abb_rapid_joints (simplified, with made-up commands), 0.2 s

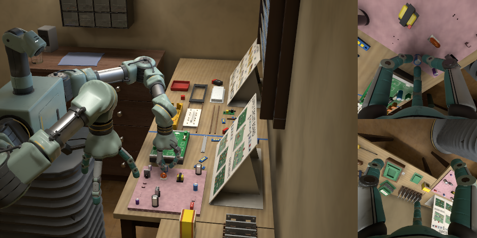R joints 119 60 -85 111 -123 146 88, 386 -319 318, 0 0 -100, 0 100 0, 142, tips 0 -82 147, 71 41 147, -71 41 147. L joints 92 44 -105 113 -122 91 -68, 451 210 30, 0 0 -100, -35 -94 0, 23, tips 0 20 146, 17 -10 147, -17 -10 147. Torso joints 291. Base. Camera 708 -1236 984, -12 88 -46, 99 14 0
T_ROB_R: MoveAbsJ [119.3,59.7,-84.9,111.1,-122.7,146.5,88.3], v10, fine, tool0;
T_ROB_R: g_MoveTo 142.1;
T_ROB_R: Set_thumb [0.0,-81.8,146.7];
T_ROB_R: Set_index [70.7,40.8,146.7];
T_ROB_R: Set_middle [-70.7,40.8,146.7];
T_ROB_L: MoveAbsJ [91.9,44.4,-105.4,113.0,-121.7,90.9,-68.4], v10, fine, tool0;
T_ROB_L: g_MoveTo 23.3;
T_ROB_L: Set_thumb [0.0,19.8,146.3];
T_ROB_L: Set_index [16.8,-9.6,146.7];
T_ROB_L: Set_middle [-17.2,-9.8,146.8];
Set_torso [291.3];
Set_base [0.0,0.0,0.0];

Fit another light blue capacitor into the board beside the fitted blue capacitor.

T_ROB_L: MoveAbsJ [91.5,44.4,-105.5,112.9,-122.0,90.5,-68.3], v20, fine, tool0;
T_ROB_L: g_MoveTo 23.5;
T_ROB_L: Set_thumb [0.0,19.9,146.2];
T_ROB_L: Set_index [16.7,-9.6,146.7];
T_ROB_L: Set_middle [-16.7,-9.4,146.7];
Set_base [0.1,-0.1,0.0];
